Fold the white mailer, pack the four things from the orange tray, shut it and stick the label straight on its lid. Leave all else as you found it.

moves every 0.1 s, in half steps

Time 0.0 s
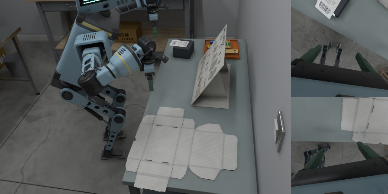C539 R486721551500600500503500400110e420691521 L494704658501600500504500400110e485678730

hold
hold
B499498499
B499495499
B499493499
B498490498
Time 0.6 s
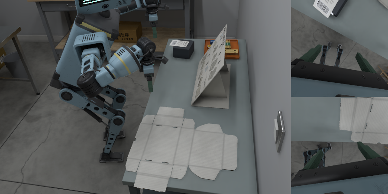C539 R485721548500600500503500400110e419691519 L494704656501600500504500400110e485678728

B497488497
B497486497
B496484496
B496482496
B496480495
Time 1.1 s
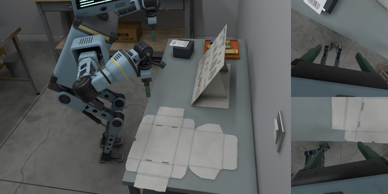C539 R482721538500600500502500400110e416691511 L492704646501600500502500400110e484678719

B495478495
B494476494
B494474494
B494473494
B494471493
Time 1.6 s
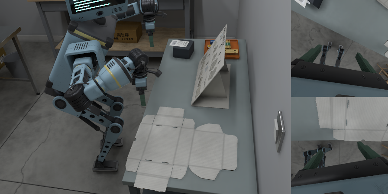C539 R477721522500600501500501400110e410691497 L489704629501600500500500400110e483678703

B493469493
B492468493
B492467492
B492465492
B492464492
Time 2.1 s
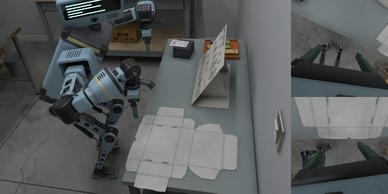C539 R469721501500600500497500400110e401691478 L484704608501600500497500400110e480678683

B492463491
B491462491
B491462491
B491461491
B491460491
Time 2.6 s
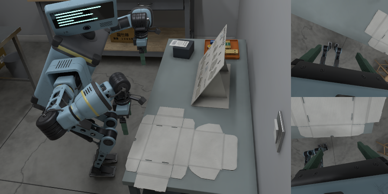C539 R459721478500600500493500400110e391691457 L478704584501600500494500400110e477678659

B491460491
B491460490
B490460490
B490459491
B491460491
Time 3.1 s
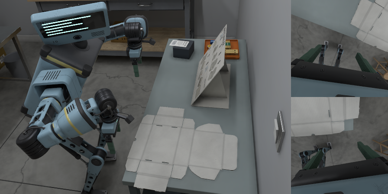C539 R448721453500600501490500401110e379691435 L471704558501600500490500400110e472678633

B491460491
B491461491
B491461491
B491462491
B491463491
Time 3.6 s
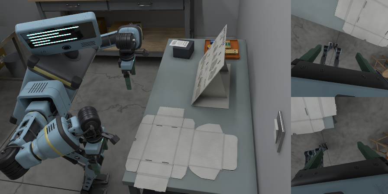C539 R436721429500600501486501401110e367691413 L463704534501600500487500401110e467678609

B492464491
B492465492
B492466492
B493467493
B493469493
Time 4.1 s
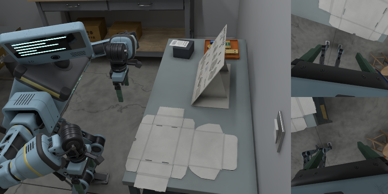C539 R426721409500600501483501401110e356691395 L455704513501600500484500401110e461678587

B493470493
B494472493
B494474494
B494476494
B495477495
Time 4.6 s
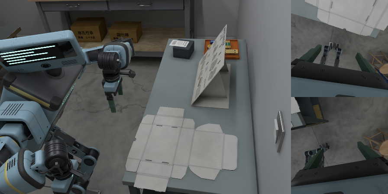C539 R417721394500600501481501402110e346691381 L449704497501600500481500402110e457678570

B496479495
B496481496
B496483496
B496486497
B497488497
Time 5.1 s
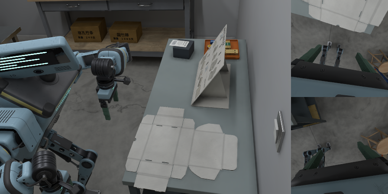C539 R411721384500600501479501402110e340691371 L444704486501600500480500402110e453678559

B498490498
B499492498
B499495499
B499497499
hold
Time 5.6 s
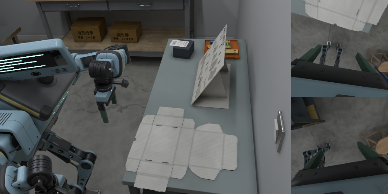C539 R409721381500600501479501402110e337691368 L443704483501600500479500402110e452678555

hold
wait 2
R500502500
R503506499503504499500
R506512497506506497500
R509516496509508496500
